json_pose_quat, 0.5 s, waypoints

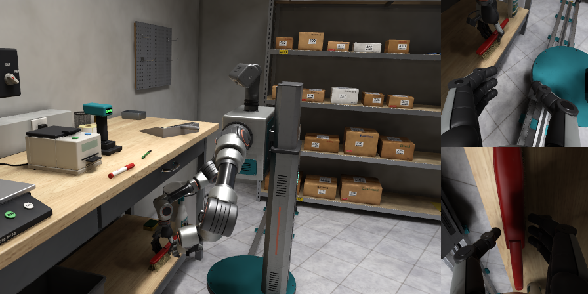R 470 -22 303, 0 0 -100, 100 -9 0, 47, tips 0 -34 145, 23 31 147, 0 31 147, -23 31 146. L 257 218 471, 25 -70 -67, -94 -34 0, 60, tips 0 40 145, 23 -38 147, 0 -38 147, -23 -38 146. Base. Camera -234 1612 1306, 24 -94 -24, -97 -26 4
{"right": {"position": [0.470, -0.022, 0.303], "rotation": [0.002, -0.739, -0.674, -0.002], "gripper": 0.047, "thumb": [0.000, -0.034, 0.145], "index": [0.023, 0.031, 0.147], "middle": [0.000, 0.031, 0.147], "ring": [-0.023, 0.031, 0.146]}, "left": {"position": [0.257, 0.218, 0.471], "rotation": [0.234, 0.749, -0.523, 0.332], "gripper": 0.060, "thumb": [0.000, 0.040, 0.145], "index": [0.023, -0.038, 0.147], "middle": [0.000, -0.038, 0.147], "ring": [-0.023, -0.038, 0.146]}, "base": [0.000, 0.000, 0.000]}

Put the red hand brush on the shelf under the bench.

{"right": {"position": [0.442, -0.025, 0.351], "gripper": 0.048, "thumb": [0.000, -0.034, 0.144], "index": [0.023, 0.032, 0.146], "middle": [0.000, 0.032, 0.146]}, "left": {"gripper": 0.061, "index": [0.023, -0.038, 0.146]}}
